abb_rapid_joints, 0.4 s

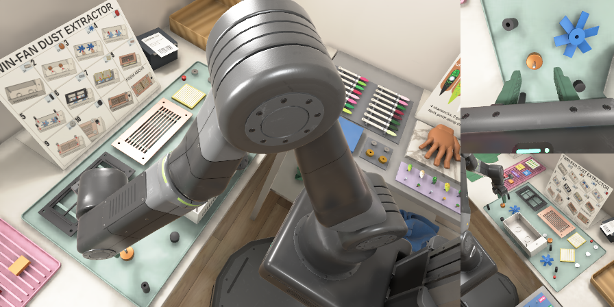R joints -41 44 95 0 41 40, 456 253 83, 0 0 -100, 0 -100 0, 48. Torso joints 470. Base. Camera 205 380 790, 21 -54 -82, -85 -51 12
MoveAbsJ [-40.5,44.5,94.6,0.1,40.7,40.4], vmax, fine, tool0;
g_MoveTo 48.0;
Set_torso [469.6];
Set_base [0.0,0.0,0.0];

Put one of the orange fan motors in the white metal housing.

MoveAbsJ [-41.0,50.3,94.3,0.1,35.2,40.9], vmax, fine, tool0;
Set_base [0.2,0.0,0.0];
